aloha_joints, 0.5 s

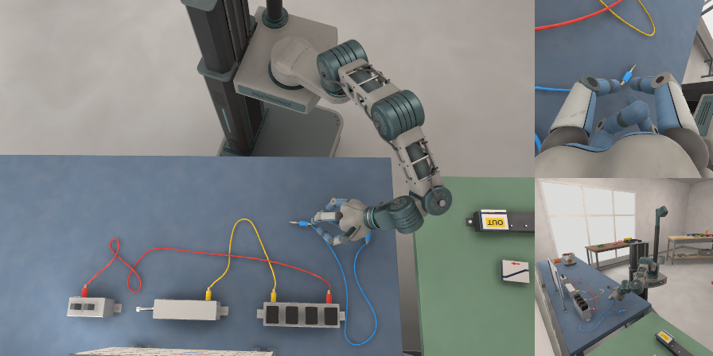R joints 16 28 55 71 80 53 144, 307 -445 49, -68 -17 -71, -24 97 0, 22, tips 0 -20 158, 26 0 158, 0 20 157, 24 0 99. Torso joints 552. Base. Camera 307 -721 1292, -15 27 -95, 94 35 -5
[0.271, 0.492, 0.956, 1.232, 1.400, 0.922, 2.516, 0.13, 0.000, -0.020, 0.158, 0.026, 0.000, 0.158, 0.000, 0.020, 0.157, 0.024, 0.000, 0.099, 0.552, 0.000, 0.000, 0.000]

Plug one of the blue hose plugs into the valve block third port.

[0.277, 0.503, 0.985, 1.240, 1.401, 0.893, 2.532, 0.13, 0.000, -0.020, 0.157, 0.027, 0.000, 0.158, 0.000, 0.021, 0.157, 0.024, 0.000, 0.099, 0.552, 0.000, 0.000, 0.000]
